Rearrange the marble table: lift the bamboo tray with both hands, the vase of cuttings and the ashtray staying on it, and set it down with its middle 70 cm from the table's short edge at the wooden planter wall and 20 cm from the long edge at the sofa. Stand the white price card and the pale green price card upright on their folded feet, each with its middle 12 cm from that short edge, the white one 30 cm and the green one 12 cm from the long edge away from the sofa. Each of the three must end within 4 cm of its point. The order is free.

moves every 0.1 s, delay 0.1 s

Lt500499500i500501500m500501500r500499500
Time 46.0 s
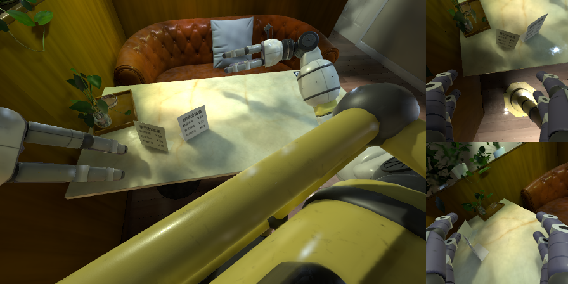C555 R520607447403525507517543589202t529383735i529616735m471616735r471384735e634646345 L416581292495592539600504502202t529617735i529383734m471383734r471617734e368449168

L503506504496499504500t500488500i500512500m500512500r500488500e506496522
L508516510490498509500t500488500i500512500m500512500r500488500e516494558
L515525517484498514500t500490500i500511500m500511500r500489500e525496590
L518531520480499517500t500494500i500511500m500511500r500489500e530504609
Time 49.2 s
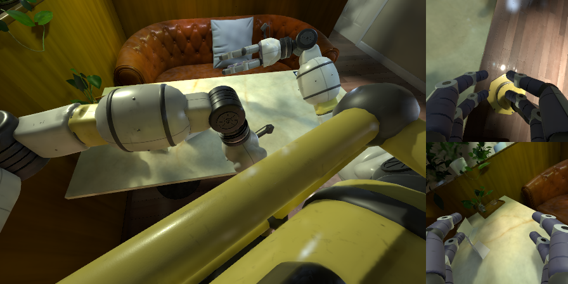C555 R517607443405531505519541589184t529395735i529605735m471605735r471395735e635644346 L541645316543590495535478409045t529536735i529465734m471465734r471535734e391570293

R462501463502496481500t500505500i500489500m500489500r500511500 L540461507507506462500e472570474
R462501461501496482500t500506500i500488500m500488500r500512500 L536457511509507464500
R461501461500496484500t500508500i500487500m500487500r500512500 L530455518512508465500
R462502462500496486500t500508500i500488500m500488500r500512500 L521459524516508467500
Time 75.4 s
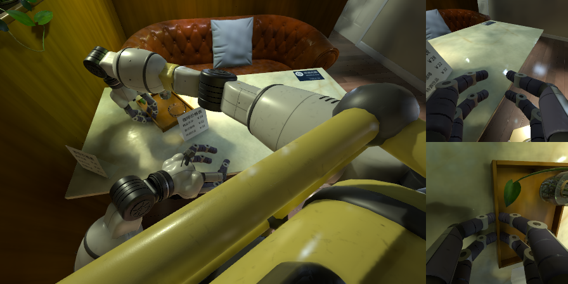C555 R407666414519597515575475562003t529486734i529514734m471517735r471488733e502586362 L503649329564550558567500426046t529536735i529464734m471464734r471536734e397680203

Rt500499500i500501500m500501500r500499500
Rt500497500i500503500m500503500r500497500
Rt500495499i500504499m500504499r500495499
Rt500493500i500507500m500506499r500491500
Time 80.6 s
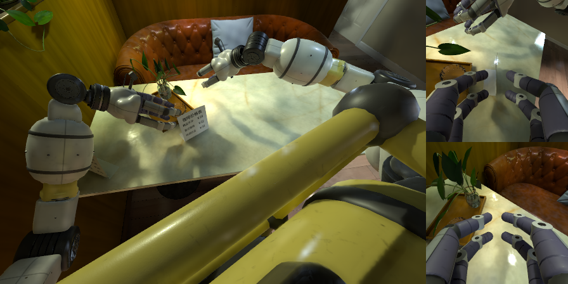C555 R489630451440564548562500578023t529476735i529524734m471524734r471476734e649593370 L453628376571562533558476422046t529536735i529464734m471464734r471536734e380645253

hold
R499500500
hold
hold
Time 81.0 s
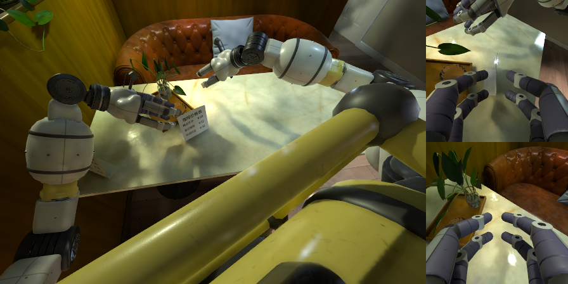C555 R489630451440564548562500578023t529476735i529524734m471524734r471476734e648593370 L453628376571562533558476422046t529536735i529464734m471464734r471536734e380645253

L510508505
L519517509t500495500i500504500m500504500r500495500
L526524512
L526523513500500500500t500490500i500510500m500510500r500490500
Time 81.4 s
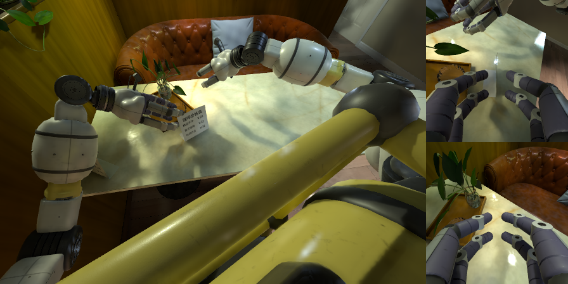C555 R489630451440564548562500578023t529476735i529524734m471524734r471476734e648593370 L458633378571562533558476422041t529533735i529466734m471466734r471533734e384647254

L526523512t500499500i500502500m500502500r500499500
L526522512t500496499i500505499m500505499r500495499
L522520509t500495500i500504500m500504500r500495500
R500500500 L516515507t500495500r500496500
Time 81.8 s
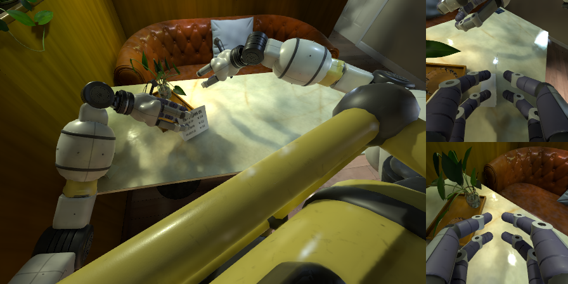C555 R489630451440564548562500578023t529476735i529524734m471524734r471476734e648593370 L467641382571563532557475422031t529528734i529472734m471471734r471528734e389648255

L508507504t500496501i500503501m500503501r500496501
L503502502t500495500i500504500m500504500r500496500
Lt500495500i500505500m500505500r500495500
Lt500494500i500505500m500505500r500495500
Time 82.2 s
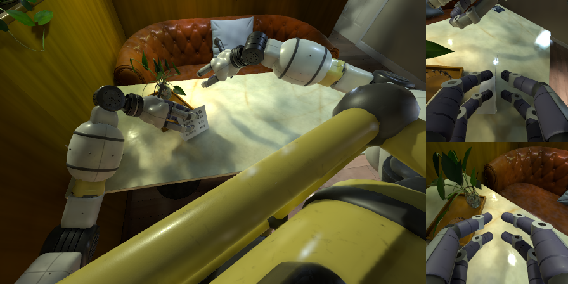C555 R489630451440564548562500578023t529476735i529524734m471524734r471476734e648593370 L471645385571563533557476422017t529520735i529477734m471477734r471522735e392649256

Lt500495500i500505500m500505500r500495500
Lt500495500i500505500m500505500r500495500
Lt500495500i500505500m500505500r500495500
Lt500495500i500505500m500505500r500495500
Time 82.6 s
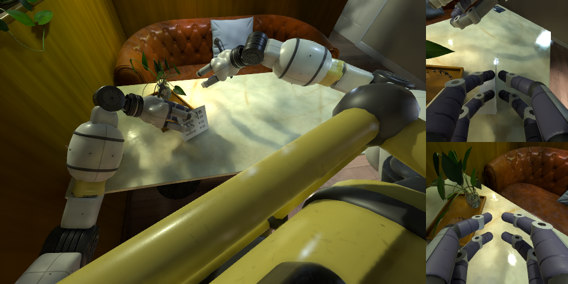C555 R489630451440564548562500578023t529476735i529524734m471524734r471476734e648593370 L471645385571562533558476422004t529513735i529484735m471483735r471516735e392649256

Lt500495500i500505500m500505500r500495500
Lt500494500i500506500m500505500r500495500
Li500507499m500506500r500494500
Lt500498498i500503498m500507499r500493499
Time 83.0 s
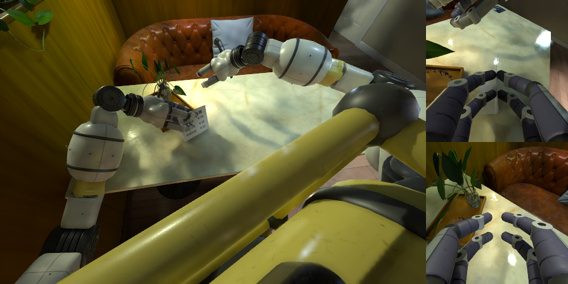C555 R489630451440564548562500578023t529476735i529524734m471524734r471476734e648593370 L471645385571562533558476422000t529510736i529485736m471487736r471512736e392649256

Lt500495498i500505498m500504499r500496499
Lt500492496i500509496m500508496r500492496
Lt500489496i500513495m500512494r500488494
Lt500487495i500516494m500515493r500485493
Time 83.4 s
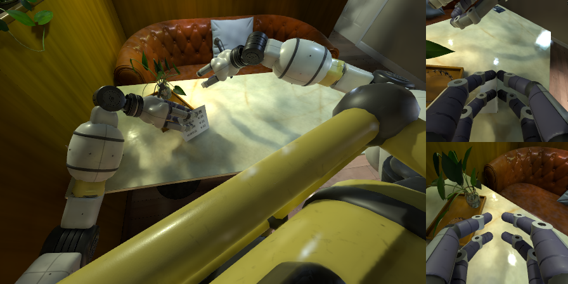C555 R489630451440564548562500578023t529476735i529524734m471524734r471476734e648593370 L471645385571562533558476422000t529510736i529485736m471487736r471511736e392649256

hold
hold
L500491499
L498479499500499500500
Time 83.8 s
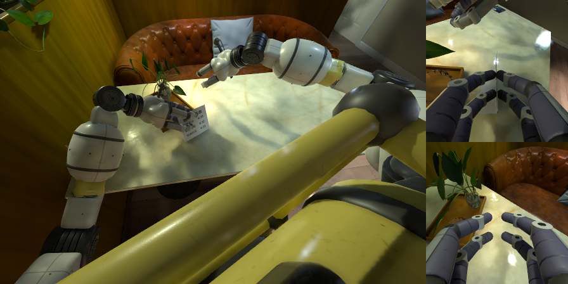C555 R489630451440564548562500578023t529476735i529524734m471524734r471476734e648593370 L471645385571562533558476422000t529509736i529485736m471487736r471511736e392649256

L491472496501495500500
L481473493501489500500
L467482487501481499500
L456488483501475498500
